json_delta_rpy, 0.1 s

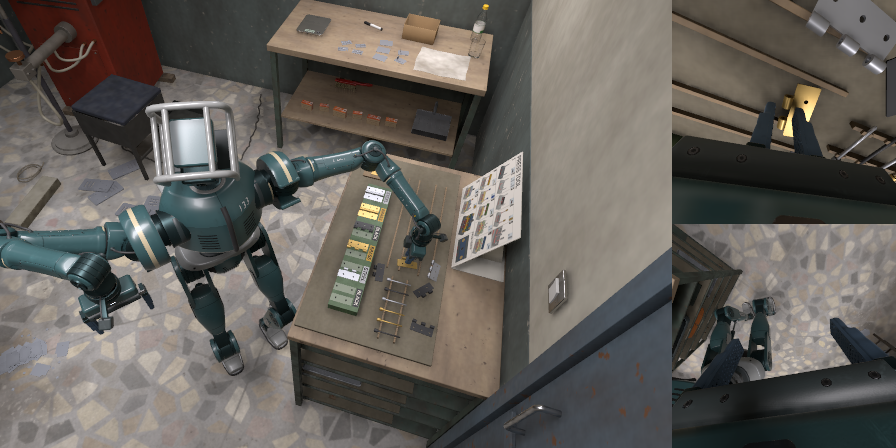R 257 -328 350, 0 0 -100, 0 -100 0, 110. L 369 555 33, -10 -8 -99, 76 -65 -2, 23. Base. Camera 881 -191 1317, -48 37 -79, 56 83 5

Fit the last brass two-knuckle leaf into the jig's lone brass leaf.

{"left": {"position": {"x": 0.4, "y": -0.1, "z": -0.1}, "grip": 0.00}}
